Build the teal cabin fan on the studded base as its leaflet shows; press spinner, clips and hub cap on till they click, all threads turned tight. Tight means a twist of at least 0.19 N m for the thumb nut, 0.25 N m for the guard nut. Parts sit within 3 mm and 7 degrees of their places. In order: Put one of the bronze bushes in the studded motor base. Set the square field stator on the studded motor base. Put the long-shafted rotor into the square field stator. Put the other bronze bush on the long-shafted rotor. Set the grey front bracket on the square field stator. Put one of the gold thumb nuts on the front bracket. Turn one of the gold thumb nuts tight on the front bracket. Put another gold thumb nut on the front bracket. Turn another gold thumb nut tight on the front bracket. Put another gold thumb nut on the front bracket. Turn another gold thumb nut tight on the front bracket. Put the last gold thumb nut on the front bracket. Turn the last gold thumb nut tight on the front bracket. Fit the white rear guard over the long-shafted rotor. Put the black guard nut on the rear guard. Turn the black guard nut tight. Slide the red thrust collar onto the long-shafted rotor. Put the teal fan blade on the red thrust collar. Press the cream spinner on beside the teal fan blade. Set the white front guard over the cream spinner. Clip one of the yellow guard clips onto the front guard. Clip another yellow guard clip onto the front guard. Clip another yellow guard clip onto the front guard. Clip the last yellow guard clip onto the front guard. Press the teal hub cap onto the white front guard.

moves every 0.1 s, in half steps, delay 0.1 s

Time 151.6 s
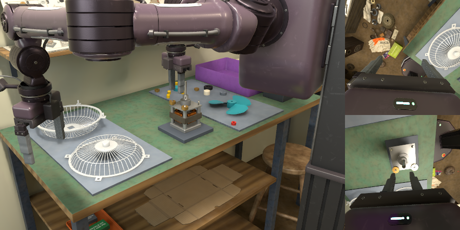C524 R500605542501600501560500420039e559508575 L424601429500600500528500596110e475520377

R485526608524474474500
R491528610528448475500
R494528613531434478500
R496528615535428481500
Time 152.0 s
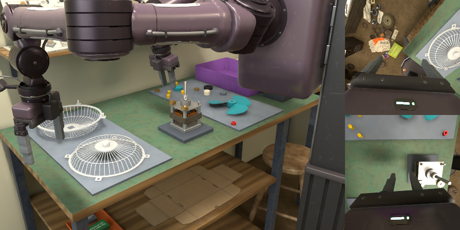C524 R494610566518596520575500434039e547508565 L423601429500600500528500596110e475521377

R493530617536426485500e482524489
R491532616538426490500e505536518
R490534614538426497500e527544543
R486534611537426500500e549548560
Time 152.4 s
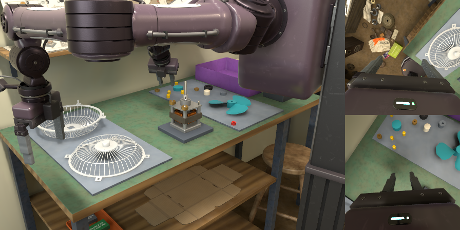C524 R492616592509585552599500483039e544513564 L424601429500600500528500596110e475521377

R486534606534424506500e575542572
R485534600526426510500e593536573
R488536597514432508500e590534562
R490538593507440504500e575540543
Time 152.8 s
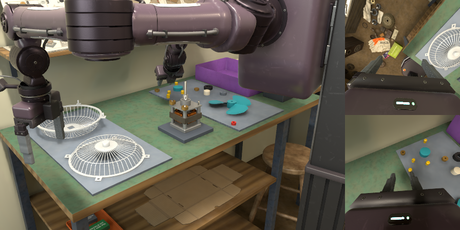C524 R487624616472570566592500539039e560521578 L424601429500600500528500596110e475521377

R489534588503460503500e551556525
R492534579501482502500e524570509
R494526557e508562500
R497518530e501544496
